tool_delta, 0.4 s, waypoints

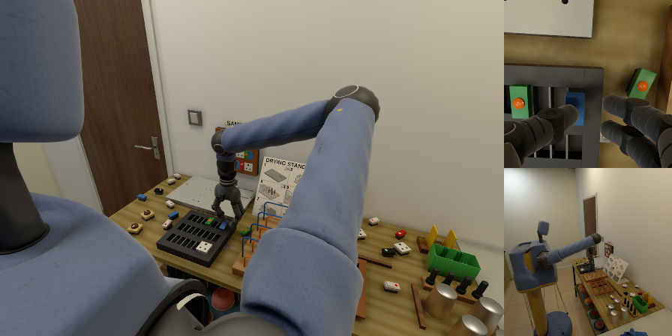R -87 653 809, -1 100 1, 92 2 -40, 24, tips 0 -22 176, 15 25 177, -15 25 178. Base. Camera 738, 1 45 89, 100 -2 0

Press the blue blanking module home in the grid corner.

R501514513501498500504t500496500i500500501m500500501 B500500501
